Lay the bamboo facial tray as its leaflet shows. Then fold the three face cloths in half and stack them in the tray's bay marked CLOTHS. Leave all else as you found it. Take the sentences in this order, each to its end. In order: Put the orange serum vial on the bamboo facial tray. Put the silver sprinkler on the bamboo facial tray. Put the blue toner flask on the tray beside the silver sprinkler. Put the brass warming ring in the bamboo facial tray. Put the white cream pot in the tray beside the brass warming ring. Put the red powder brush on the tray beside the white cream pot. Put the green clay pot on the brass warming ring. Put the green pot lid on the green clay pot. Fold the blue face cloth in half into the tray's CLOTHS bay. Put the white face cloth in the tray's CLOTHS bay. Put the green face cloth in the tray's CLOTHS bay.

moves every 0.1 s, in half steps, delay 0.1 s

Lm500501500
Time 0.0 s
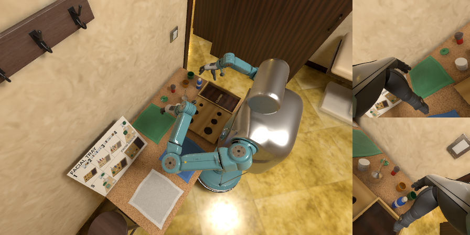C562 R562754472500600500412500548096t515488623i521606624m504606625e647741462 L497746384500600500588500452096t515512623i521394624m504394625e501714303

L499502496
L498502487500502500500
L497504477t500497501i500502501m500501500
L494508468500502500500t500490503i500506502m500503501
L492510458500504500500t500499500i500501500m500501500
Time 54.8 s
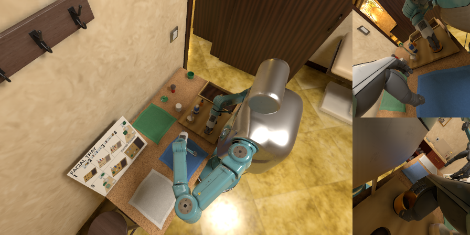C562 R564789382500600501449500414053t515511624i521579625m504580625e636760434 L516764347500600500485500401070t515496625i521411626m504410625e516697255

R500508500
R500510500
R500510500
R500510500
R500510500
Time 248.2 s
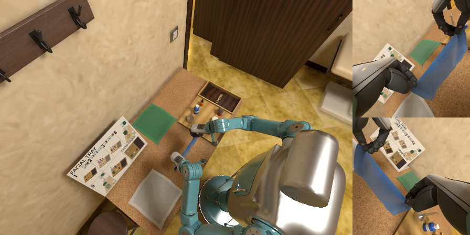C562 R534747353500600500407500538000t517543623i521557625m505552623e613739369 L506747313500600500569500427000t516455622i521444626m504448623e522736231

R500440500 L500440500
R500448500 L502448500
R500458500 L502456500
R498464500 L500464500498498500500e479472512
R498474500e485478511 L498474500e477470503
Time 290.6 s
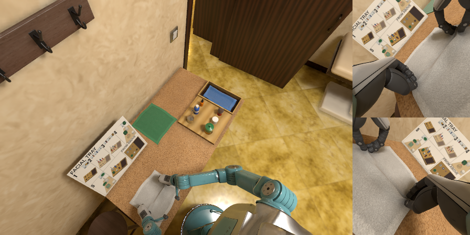C562 R488801294499600500407499537004t516539623i521558625m504559624e583750296 L461801253500600500570500429001t516459622i521443624m504442624e466714174

R504508501t501513495i499489496m500495499 L500508498t499504502i500499501
Rt503524489i499482492m500492497 Lt499501502i500501501m500502501
Rt504531483i499477489m501489495 Li500503501
Ri499476489m501489495 Lt499499501m500503501
Rt504531483m501489495 L501508496t499497500i500504500m500504500
Rm500489495 L503508496t499496500i500506499m500504500
Rt504532483i499475488m500488495 L503508496t499495500i500507499m500503500
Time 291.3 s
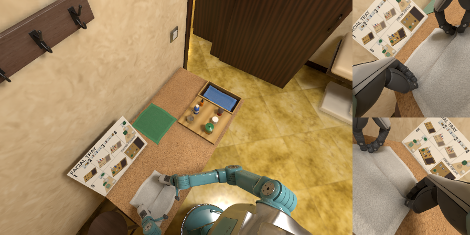C562 R488801294499600500407499537002t516540622i520558625m504558624e583750296 L460801253500600501570501429000t516459624i521445626m504444625e466713174

Lt499499500i500505500m500501500
R504510503 L501508496t501484494i499511495m501506497
Rt504533482i498474488m501489495 Lt503470485i498521490m501512494
R502508500 Lt505460477i497527485m501516492
hold
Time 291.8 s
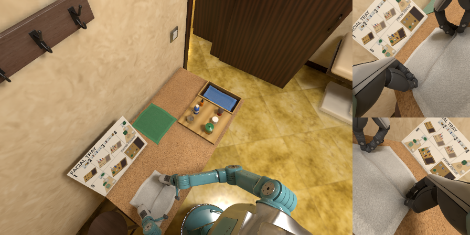C562 R488801294499600499407499537001t517540623i521557625m503555624e583750296 L461801253500600500570500429000t514454623i521449625m504447624e466713174

Lt506465479m501512494
R504508503t504534481i499474487m502490495 Lt507470481m502508495
Lt507472482i497523487
hold
hold
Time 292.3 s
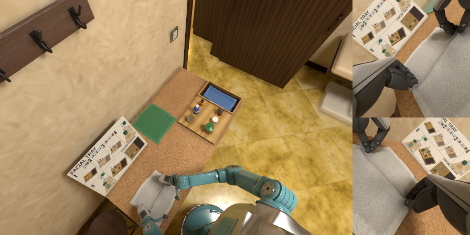C562 R488801294499600499407500537001t516540623i521557625m503555624e583750296 L460801253500600500570500429000t513447621i522451625m503451623e466714174

L500498500502500502500
Rm501489495 L502496498502502502500
L502490498504502503500
L500484498505500505500
Ri498474487 L500484500505500505500
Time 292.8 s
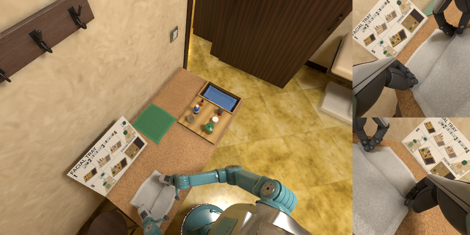C562 R488801294499600499407500537001t516540623i521557625m503554624e583750296 L461800253498600502569503428000t513447621i521452624m503451623e466714173

L500488500503500505500
hold
Rt504535481
hold
Lt505479487i498518490m501507497
Ri498473487 Lt504483489i499515492m501505498
Lt502493494i500507497m500499500
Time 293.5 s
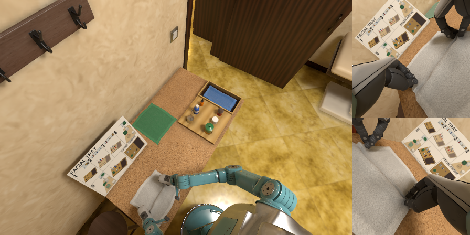C562 R488801294499600500407500537000t517540623i521557625m503554624e583750296 L461797253495600504570507428000t513448621i520452624m503450623e466713171

Lt501513500i503489502m499489502
Rm502489494 Lt501527502i504479504m499484503
Lt499529503i503479504m498483504
Rt504536480 Lt500522503i501485501m500486502
Li499494499m501493500
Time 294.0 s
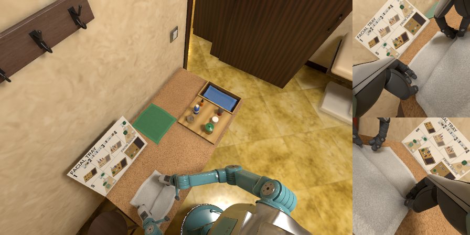C562 R488801294499600499407500537000t516540623i521557626m503554624e583750296 L461797253495600504570507428027t513474622i524432628m502433626e466713171

Li498498499
Lt501500501i498499499
Li499500499m501500500
Lt501499501
Lm501501500
Lt501499501i499501500
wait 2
Lt501500500
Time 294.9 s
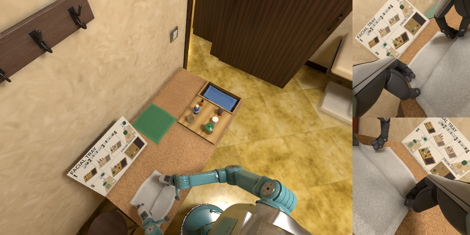C562 R488801294499600499407500537000t516540623i521557626m503554624e583750296 L461797253495600504570507428030t515476624i521431626m504431626e466713171

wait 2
L500504500
L500506502
L500510502502500500500
L498512502
L498512502
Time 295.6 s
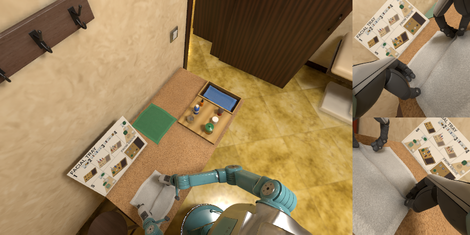C562 R488801294499600499407500537000t516540623i521557626m503554624e583750296 L461799253495600505570507429030t515476624i521431626m504431626e466715171

L500508502
hold
hold
Ri498472486 L500502502
L500504502
L500504500
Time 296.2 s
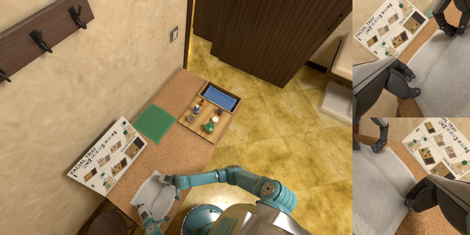C562 R488801294499600499407500537000t517540623i522556626m504554624e583750296 L461801253495600505570507428030t515476624i521431626m504431626e467716172

L498504500
hold
L500506500
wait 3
L498504500
hold
hold
Lt501499500i500503499m500501499
L498506500t501491498i500508498m500504499
Lt502482495i499513496m500507497
Lt503474492i499516495m500508497
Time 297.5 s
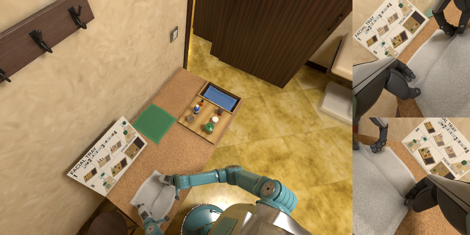C562 R488801294499600500407499537000t517540623i522556626m504554624e583750297 L461801253495600505569507428025t515475624i521436625m504433625e467716172

R502510500500500498500 L498504502t504468487i499519493m500511496
L500502502t503476489i500515494m501509497
Lt502481492i500514495m501506499
L500504500t501485494i499512496m500503500
L500508502t500491497i499508498m500501501
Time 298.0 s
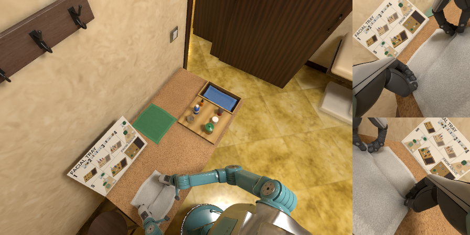C562 R488801294499600500407499537000t517540623i522556626m504553624e583750296 L460801253495600505570507429001t517459621i522443623m505443622e467716172

L500508502t499495499i499506499m500500501
Lt499498500i500504500m500499502
Lt499501501i500503500
Li500502500m500498502
L500508498t499503501i500499500m500497501
hold
Lt499499501i500501500m500499501
Lt500494498i500505498m500501500
L500506498t500487496i500510497m500504499
Lt502478490i499516493m500507497
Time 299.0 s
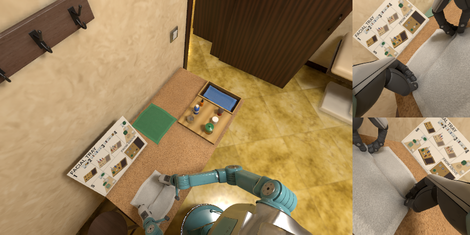C562 R488801294499600500407499537000t517540623i522556626m504553624e583750296 L460801253495600505570508429002t517460622i521443624m504443624e467716172

Lt503470484i499522490m500510495
Lt503469483i498523489m500510495
Lm501510496
L498508498
Lt503469483i498524489m501509496
Lt503468482i498524488m500510495
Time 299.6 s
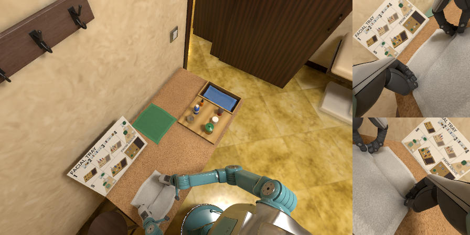C562 R488801294499600500407499537000t517540623i522556626m504553624e583750296 L460801253494600506570508429000t518459622i522443625m505446623e467716172

hold
Li497525488
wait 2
R504504501 L500502500493502493500t503467482
R504498501501502496500 L500494502488502487500
R502490500 L500486502490502490500m500510496
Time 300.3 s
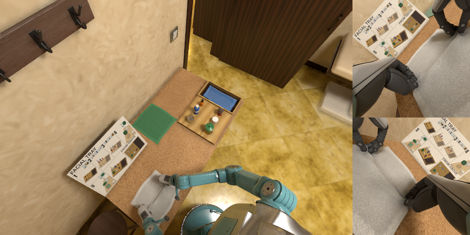C562 R488801294500600500407500537000t517540623i522556626m504553624e583750296 L460801253498600503569504428000t518459623i522444625m505446623e466714173

R502478500 L500476500
R500468500 L500468498t503466481
R500460500 L498460500i497526487
R500454502 L498456500m501509495
R500450502 L500450500e487466493
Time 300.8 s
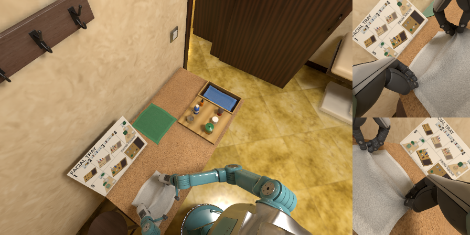C562 R489793294501600500407501538000t517540624i522556626m504553624e583749298 L460793253501600500569499427000t517459623i522444625m504448623e464708172

R498448500 L500446500t503465481e487462495
R498446500 L498446500e489466494
R500446500 L500448500e491468492
R500446500 L500448500i498527486e493468494
R500448500 L500446502m500510495
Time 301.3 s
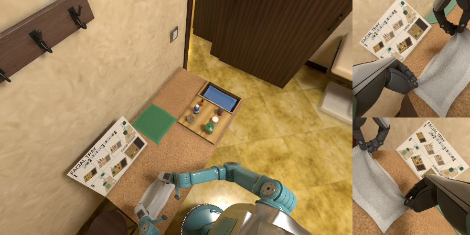C562 R488779294501600500407501538000t517540624i522556626m504553624e580747301 L460779253501600500569499427000t517459623i521443626m504448624e461699170

R500448498 L500446500
R500446498 L500448498m501510495
R502446498 L502448498500498500500i498528486
R502448498500498500500 L504448499
R504448499 L506448499t503465480e496466497
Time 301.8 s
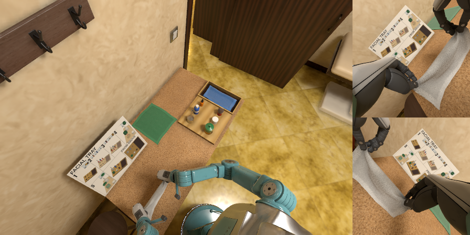C562 R489764294501600500407501538000t517540624i522556626m504553624e575744303 L461764253501600500569499428000t517459623i521443626m504449623e460692167

R504448499 L504446499e496464497
R504448499500498500500 L505446497500498500500e498468498
R503446496 L507448497
R505446497 L507446497
R504448499 L507448497
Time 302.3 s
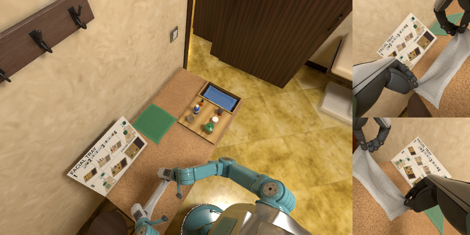C562 R490750293500600500407500536000t517540624i522556626m504553624e570740305 L462750252501600500570500429000t517459623i521443626m504449624e459683165

R504448499 L506448499498498500500
R505452497500498498500 L504454499
R502458498 L504458499
R502466500 L505466497e501476494
R502474498 L504472499e502480500
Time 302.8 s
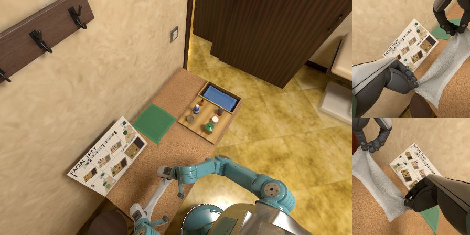C562 R491737293501600500407501536000t517540624i522556626m504553624e563735307 L464737252501600499571499429000t517459623i521443626m504449624e459677165

R502480498e493488507 L502480500e502486498
R500486498 L502486500
R500492500 L500492500
R500498500500498500500
L500500500
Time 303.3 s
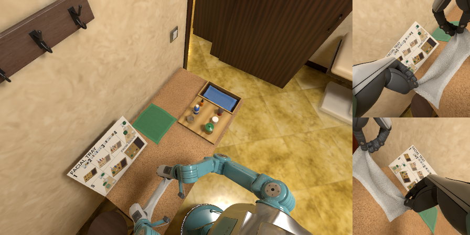C562 R491733292501600500407501536000t517540624i522556626m504553624e562733307 L464733252501600499571499429000t517459623i521443626m504449624e460674165

hold
hold
hold
hold
hold
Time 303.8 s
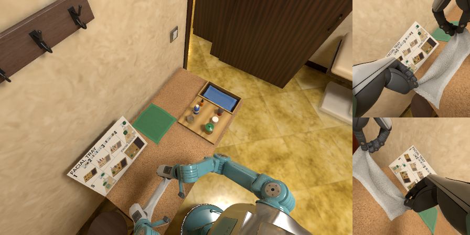C562 R491733293501600500406501535000t517540624i522556626m504553624e562733307 L464733252501600499571499429000t517459623i521443626m504449624e460674165

hold
hold
hold
hold
hold
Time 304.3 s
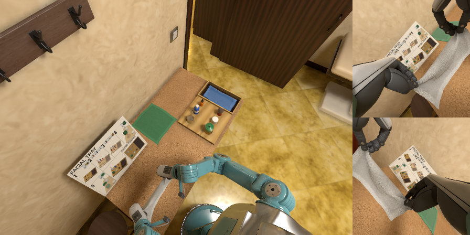C562 R491733293501600500406501535000t517540624i522556626m504553624e562733307 L464733252501600499571499429000t517459623i521443626m504449624e460674165

hold
hold
hold
hold
hold
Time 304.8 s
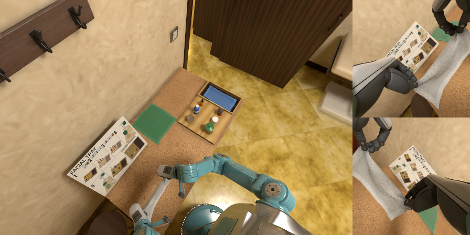C562 R491733293501600500406501535000t517540624i522556626m504553624e562733307 L464733252501600499571499429000t517459623i521443626m504449624e460674165

hold
hold
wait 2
B500499500
B500496500
B500491500
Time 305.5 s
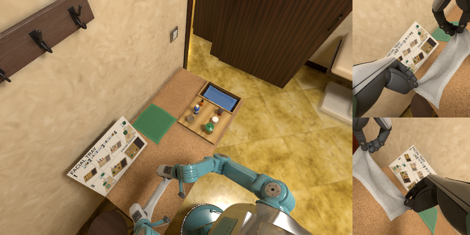C562 R491733293501600501406501535000t517540624i522556626m504553624e562733308 L465733252501600499571499429000t517459623i521443626m504449624e460674165

B499485501
B499480501
B499476501
B498471501
B498467502
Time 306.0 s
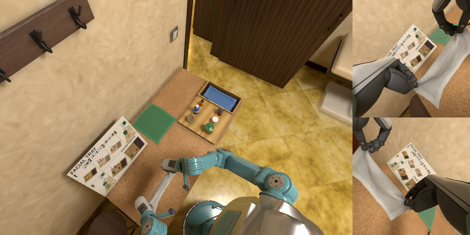C562 R498733302501600501406501535000t517540624i522556626m504553624e569733317 L471733261501600499571499429000t517459623i521443626m504449624e467674174

B498463502
B498459502
B498454502
B498451502
B497447503
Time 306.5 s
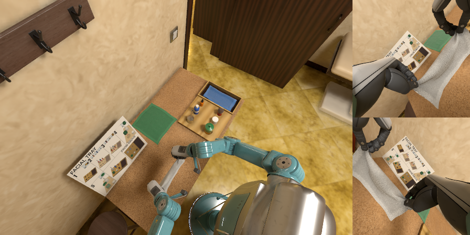C562 R509733319501600501406501534000t517540624i522556626m504553624e579733332 L483733277501600499571499430000t517459623i521443626m504449624e478674188

B497444503
B497441503
B497438503
B497436503
B497434503
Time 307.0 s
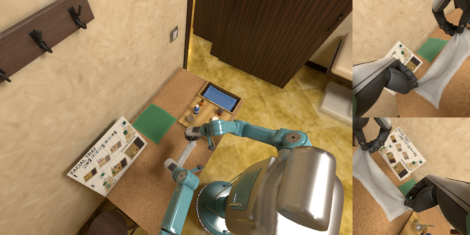C562 R529733348501600500406501533000t517540624i522556626m504553624e600733364 L503733306501600499572499431000t517459623i521443626m504449624e501674219

B497432503
B496430503
B496428504
B497428504
B497427503
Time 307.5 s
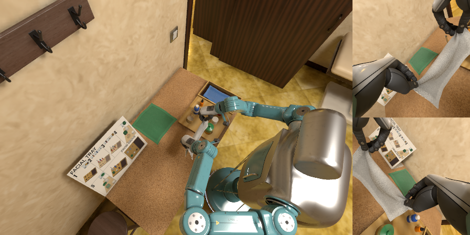C562 R550733379501600500405501532000t517540624i522556626m504553624e620733397 L525733337501600499573499432000t517459623i521443626m504449624e523674250

L498500500 B496427503
B496427504
B497428504
Rm501489495 B497428503
B496429503
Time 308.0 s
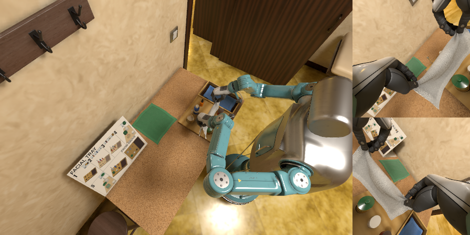C562 R571733412501600501405501530000t517540624i522556626m504553624e641733430 L547733370501600499574499433000t517459623i521443626m504449624e546674282

B496430503
Rt503537480 B497432503
Ri497472486 B497434503
B497437504
B497439503
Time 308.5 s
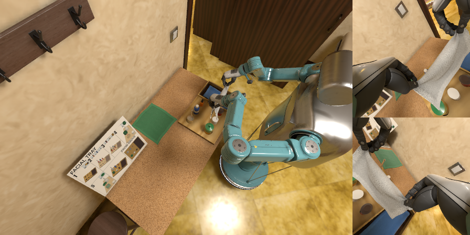C562 R590733443501600500404501529000t517540624i521556626m503552624e660733462 L566733400501600499575499434000t517459623i521443626m504449624e567674313

Rt504537479m502489494 B497442503
B497445503
B498448502
Ri497471485 B498452502
B498456502
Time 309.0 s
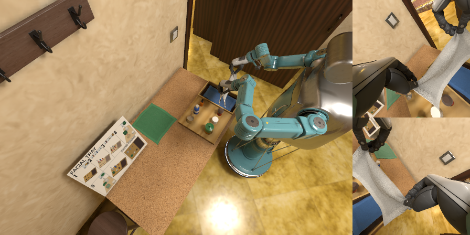C562 R606733467501600500404501528000t518540624i522556626m506552624e675733487 L582733425501600499576499434000t517459623i521443626m504449624e583674337

B498460502
B498464502
B498468502
B498472501
B499477501
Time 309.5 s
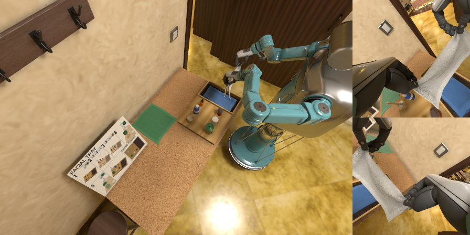C562 R615733483501600500404501528000t518540624i522556626m506552624e685733504 L592733440501600499576499435000t517459623i521443626m504449624e594674353

B499482501
B499487501
B500492500
R500500498
B501496505
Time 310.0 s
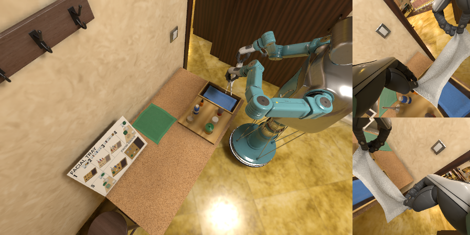C562 R618733489501600500404501527000t518540624i522556626m506552624e688733509 L595733446501600499576499435000t517459623i521443626m504449624e597674358

B503490516
B506481528
B509473538
B511466548
Rt502538479 B514461557
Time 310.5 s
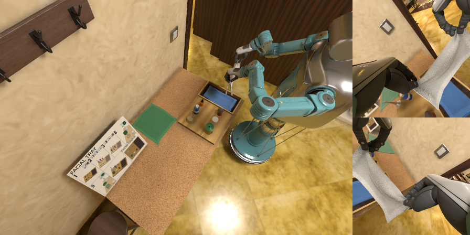C562 R612733489501600501401501516000t519540624i522556626m507552624e678733518 L593733444501600500583499444000t517459623i521443626m504449624e606674357

B516456564
B517453570
B518450574
B519449575
B520449575
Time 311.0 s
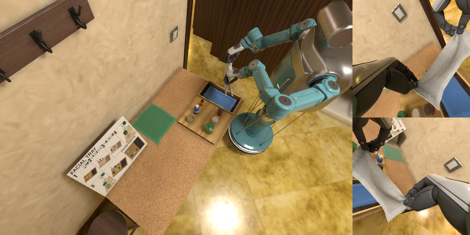C562 R596733488501600501401501489000t519540624i522557627m506552624e653733533 L591733439501600500595499469000t517459623i521443626m504449624e626674359

B519450574
B518453571
B516457565
B514461558
B511466549
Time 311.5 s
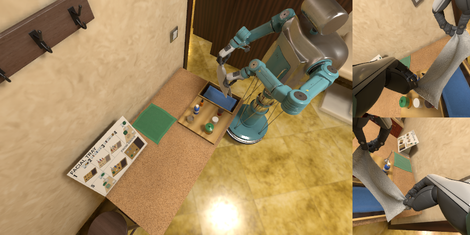C562 R582733482501600501407501463000t520540624i522557627m506551624e625733541 L590733434501600500600499495000t516459623i521444626m504448624e645674366

B509473539
B507481529
B504488518
hold
hold
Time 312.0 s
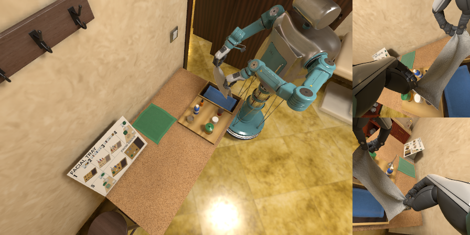C562 R577733479501600501411501454000t520540624i522557627m506551624e614733542 L589733432501600500600499504000t516459623i521444626m504448624e651674370

hold
hold
hold
hold
hold
